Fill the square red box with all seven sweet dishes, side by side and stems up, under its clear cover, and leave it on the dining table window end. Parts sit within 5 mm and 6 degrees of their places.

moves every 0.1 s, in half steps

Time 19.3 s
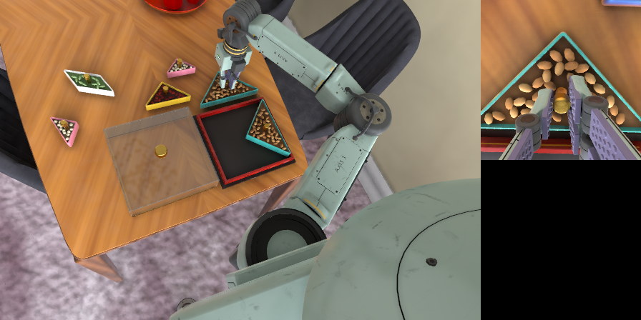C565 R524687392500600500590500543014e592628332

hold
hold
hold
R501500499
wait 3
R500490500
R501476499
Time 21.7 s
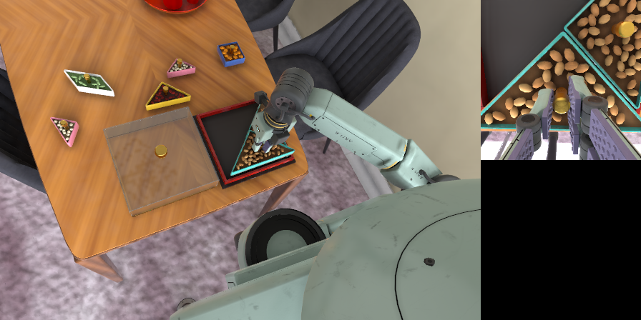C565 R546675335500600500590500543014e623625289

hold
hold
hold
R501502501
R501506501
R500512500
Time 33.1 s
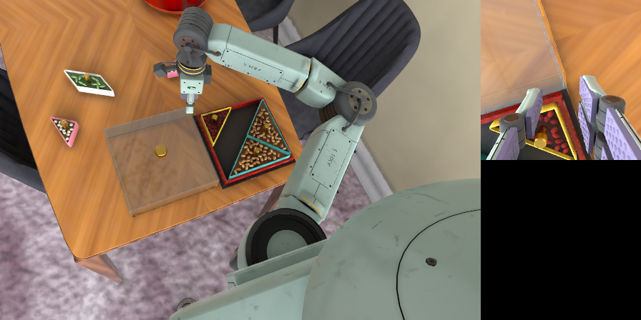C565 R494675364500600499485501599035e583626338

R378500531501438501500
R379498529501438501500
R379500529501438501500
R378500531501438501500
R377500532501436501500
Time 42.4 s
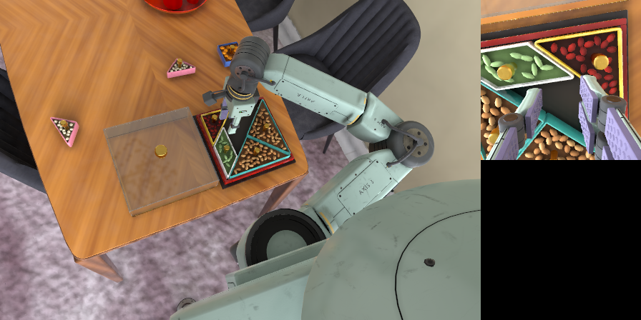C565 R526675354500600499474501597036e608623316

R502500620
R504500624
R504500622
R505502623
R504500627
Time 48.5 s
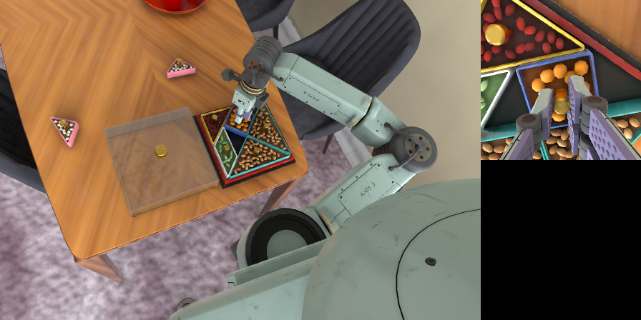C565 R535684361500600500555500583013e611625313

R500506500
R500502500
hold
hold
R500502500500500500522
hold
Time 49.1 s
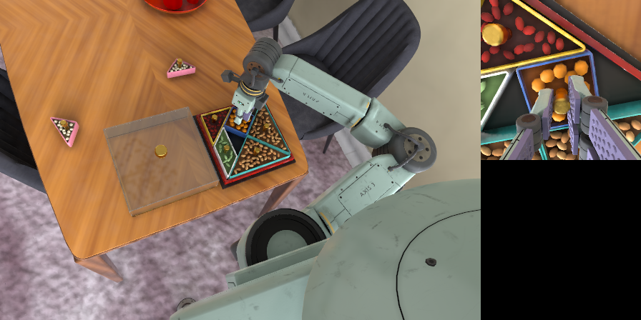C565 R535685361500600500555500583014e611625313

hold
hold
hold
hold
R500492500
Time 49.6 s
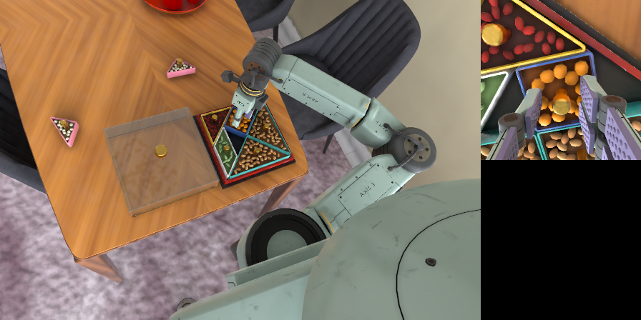C565 R535685361500600500555500583036e611625313

R500482500
R500468500e500494500
R497454500e496482502
R486458498500498500500e489480509
R466476495500494500500
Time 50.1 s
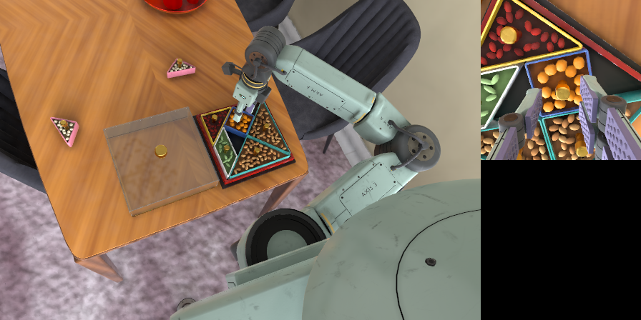C565 R533676361500600500555500584036e610622313

R437494491500490500500
R408500487500484500500
R385500482500480500500
R381500481500480500500
R381500481500480500500
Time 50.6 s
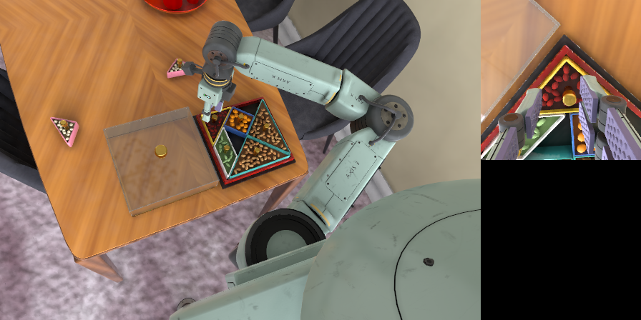C565 R509675357500600500542500591036e594619329

R378500481500480500500
R373500480500478500500
R375500481500478503500
R375500481500478503500
R375500481501480501500e382508538
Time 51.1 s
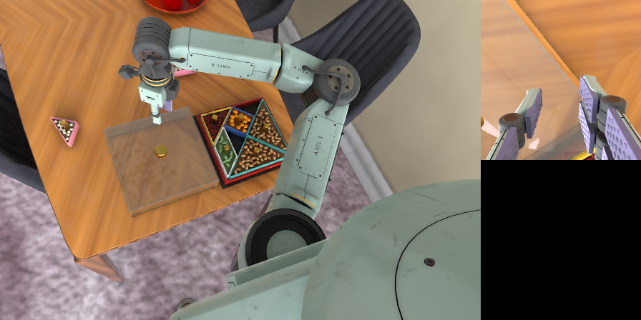C565 R476675353500600500523500597036e565617344

R378500481501480501500e383508528
R376500480501478501500
R379500483501480501500
R379500483500480503500
R379500483500480503500
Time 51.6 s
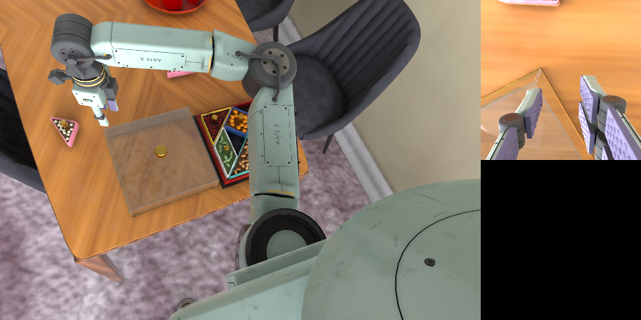C565 R443675348501600500505500600036e533618348

R382500482501480501500
R401502486501482501500
R422504490501486501500
R455510496501492501500
R480516501
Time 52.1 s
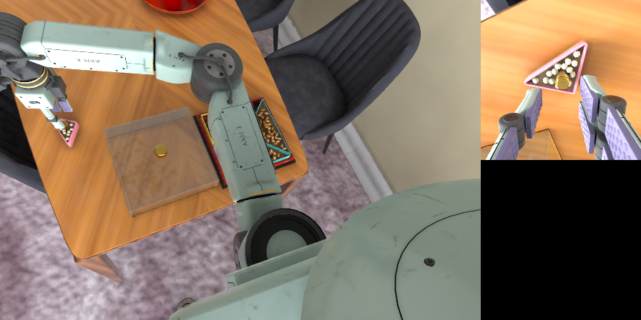C565 R419676344501600500490500600036e509620344

R496514502
hold
hold
hold
hold
R499508501
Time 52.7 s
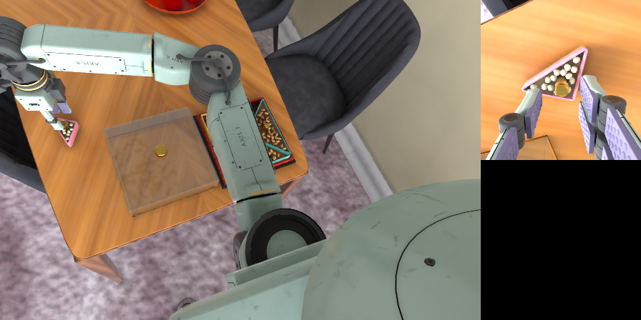C565 R418678344500600500490500600036e509621344

R499516501
R499526501
R501532501
R501532501
R500524500499500501465
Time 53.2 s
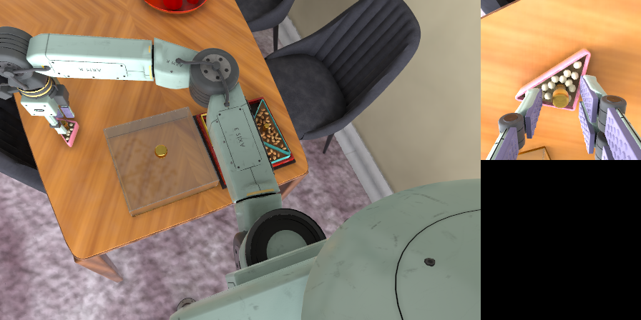C565 R418685344500600500490500600036e509624344

R500514500
hold
hold
R500500500
hold
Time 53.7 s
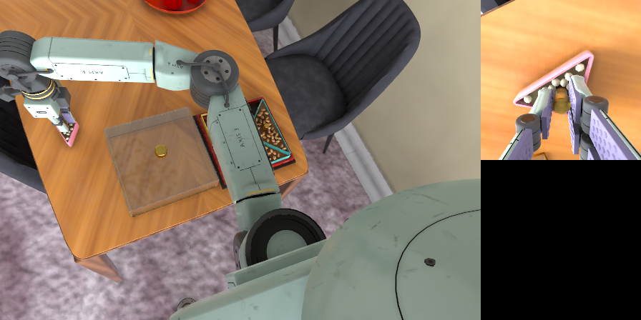C565 R418687344500600500490500600014e509625344

hold
R500490500
R504476501500502500500
R523448505500510500500
R546424510500518500500
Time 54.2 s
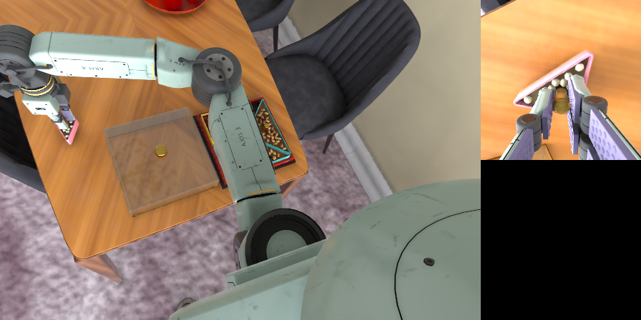C565 R420681345500600500493500600013e511622345

R576418519500530500500
R598432524499542499500
R616458529499548499500
R620482530499550499500e616488508
R618496529499550499500e615496501
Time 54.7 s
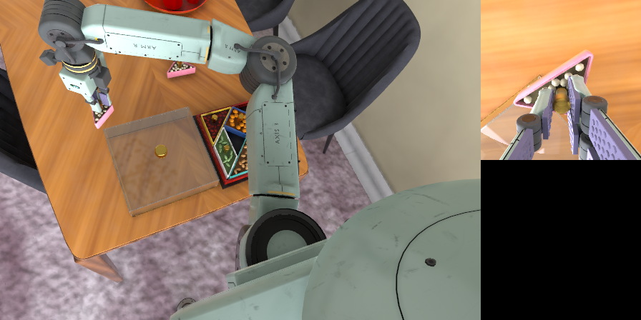C565 R446667351499600500530500595013e537613347

R618500529499550499500e612496492
R624500529499552499500
R620500527499550499500
R623502530499552499500
R618500529499550499500
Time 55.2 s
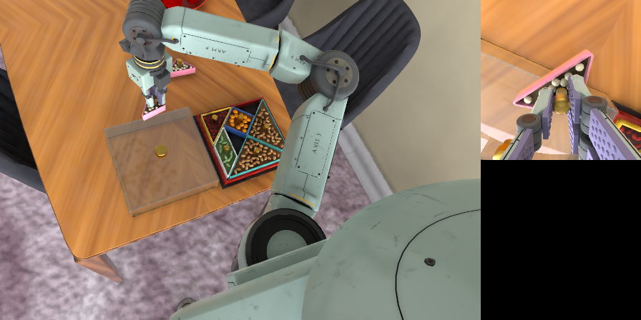C565 R478667358499600500570500572013e567612342

R620500530499550499500
R618500529499550499500
R618500529499550499500
R620500527500550497500
R621500529500550497500e576504442
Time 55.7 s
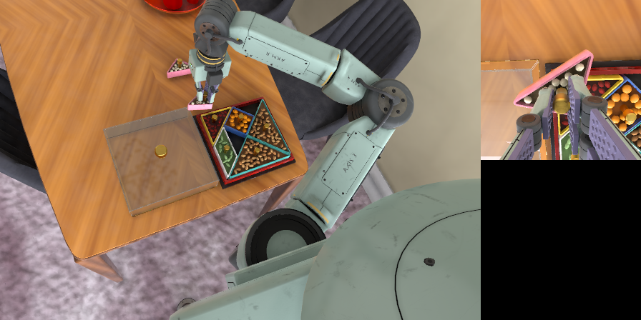C565 R507667365499600500593501537013e592611328

R620500530500550500500
R617506527500550500500
R610514526499546499500
R584528521500536497500
R558542514501524499500
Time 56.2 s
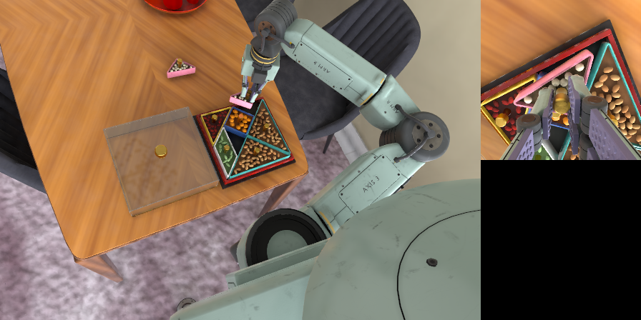C565 R539670373499600500600501490013e608613314

R530538506501512499500
R511524502
R501510501
R499502501500500500500
hold
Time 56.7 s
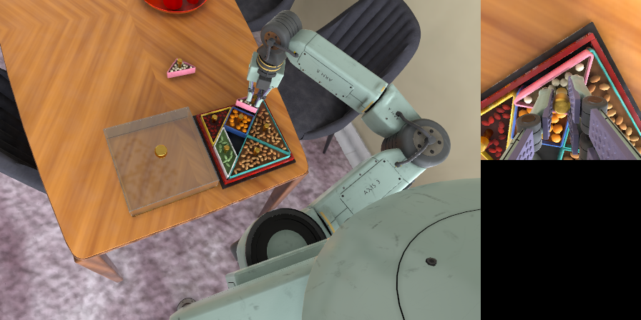C565 R543676374500600500599500485013e609615312

hold
R499502499500502500500
R500506500
R499512501
R499518501
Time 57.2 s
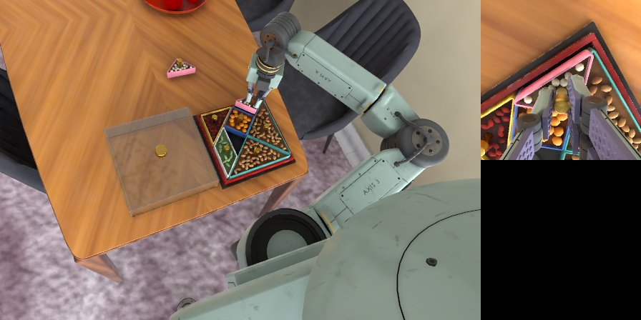C565 R543678374500600500599500484013e609616312

R500524500
R500526500
R500524500
R500520500
R500512500
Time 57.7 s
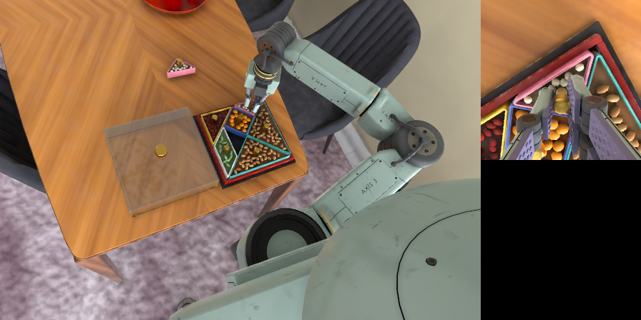C565 R543684374500600500599500484013e610619313

R500504500
hold
hold
R500500500500502500522
hold
R500500500500500500500
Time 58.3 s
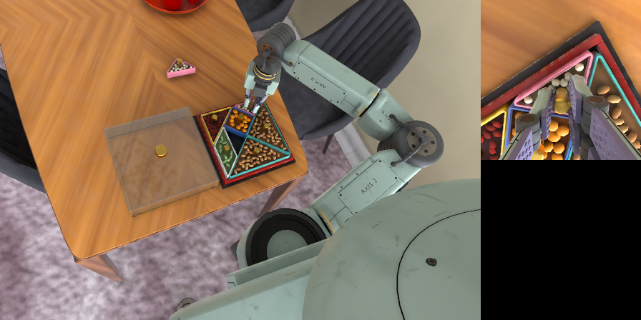C565 R543685374500600500599500483018e610619313

hold
hold
hold
R499498499
R499488499
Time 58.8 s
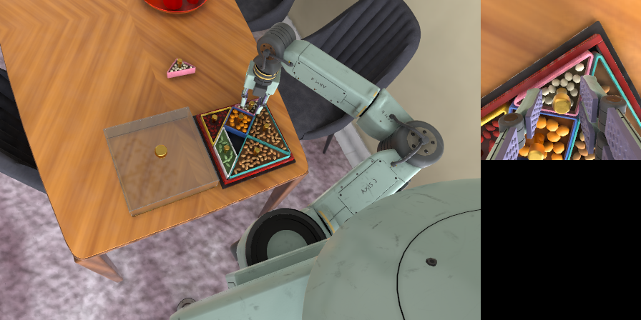C565 R543685374500600500599500483036e610619313

R500476500
R501460501
R497454503500496500500
R478468512500486500500
R457488525500472500500
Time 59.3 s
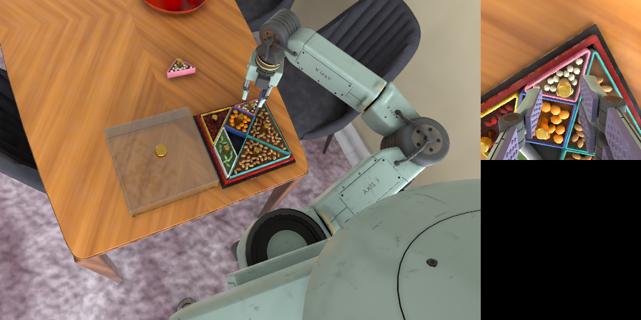C565 R541676375500600500599500488036e608615314

R429498540500452500500
R408500551500438500500
R394500560500430500500
R392502563500426500500
R392502563503426500500
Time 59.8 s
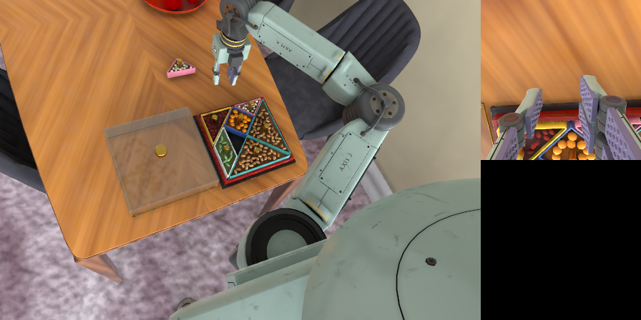C565 R520675387500600499593500536036e588618333

R389500563503426500500
R394500560501428501500
R401500558501432501500
R424504546503446500500
R446508531503462500500
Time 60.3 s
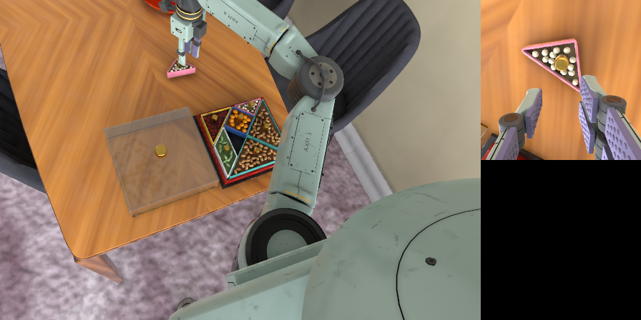C565 R491675404500600499549501587036e560620346

R471512516503480500500
R490516507
R500512503501498501500
hold
hold
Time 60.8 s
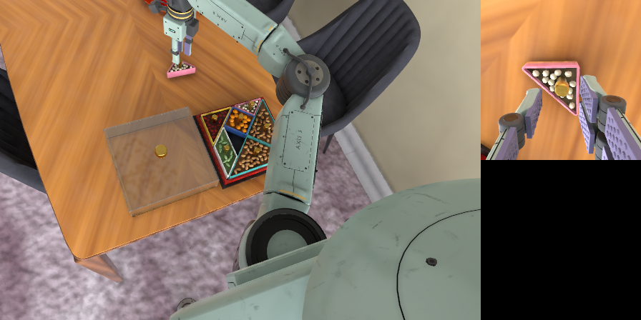C565 R487678406500600500540500592036e556622347

hold
R500506503
R500516503
R499526501
R500532500
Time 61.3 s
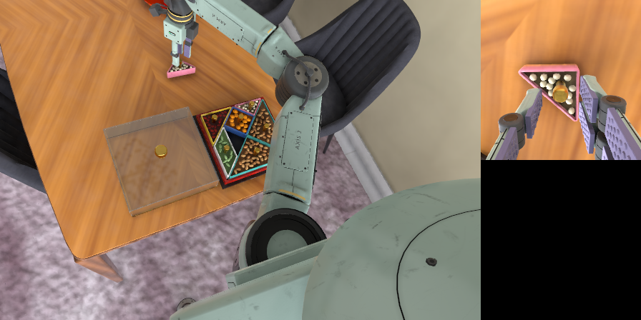C565 R487682406500600500540500591036e556624348

R500530500
R500524500500500500465
R500514500
hold
hold
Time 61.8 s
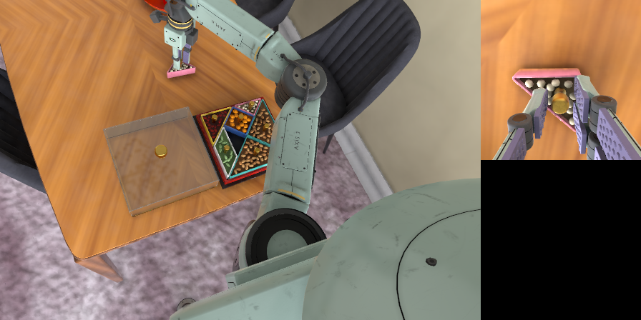C565 R487687406500600500540500592020e556626348

hold
hold
hold
hold
hold
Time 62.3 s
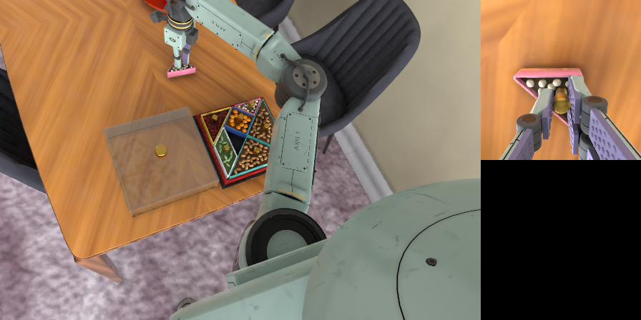C565 R487686406500600500540500592013e556626348

R504490493500506500500
R512476484500512500500
R530446462500528500500
R546422439500544500500e570460475
R563418419500558500500
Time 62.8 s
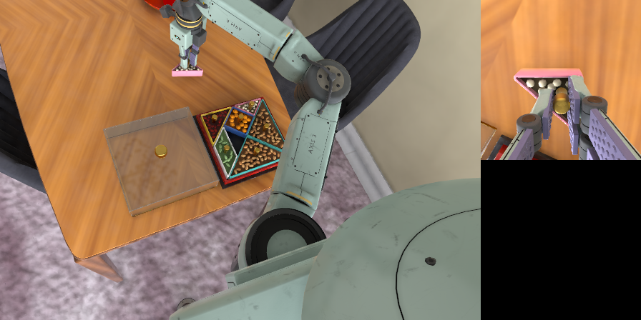C565 R495674397500600501562499579013e566621344

R572432409497568500500
R576460401497572500500
R575484403497570500500
R576496401497572500500
R576498401497574500500
